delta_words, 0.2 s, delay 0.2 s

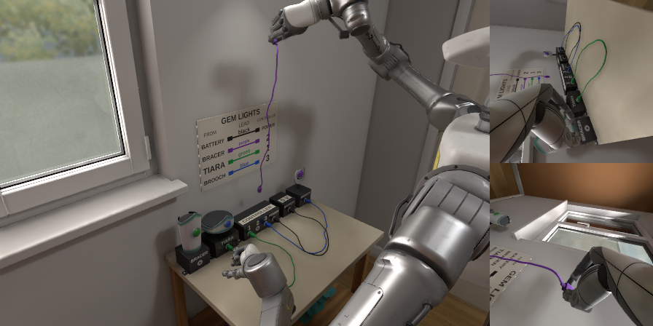R 90 46 1014, -52 47 71, -81 -2 -59, 1, tips 17 38 133, 18 61 134, 7 49 67, -11 47 60. L -46 656 704, -71 61 36, -45 0 -89, 16, tips 15 -28 134, 16 -74 135, 7 -47 80, -11 -43 71. Base. Camera 777, 0 41 91, 100 1 0

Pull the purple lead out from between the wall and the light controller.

R left 27 down 13 near 68 tipnear 5 cw 3 tipright 3 close 1t498528488i506471484m500500500r500500500 L right 0t501500500i500500500m500500500r500500500 B500500500
